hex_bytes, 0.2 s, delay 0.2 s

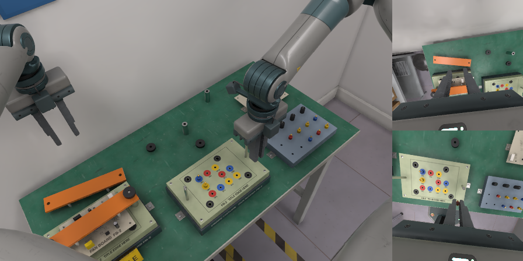R 111 683 471, 1 100 0, 79 -1 61, 10. L -362 559 468, 0 100 0, 79 0 61, 35. Base. Camera 819, -6 77 64, 100 7 0

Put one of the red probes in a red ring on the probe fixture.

8555E58AD800800800FF07FE7FA800800800800B90800800800
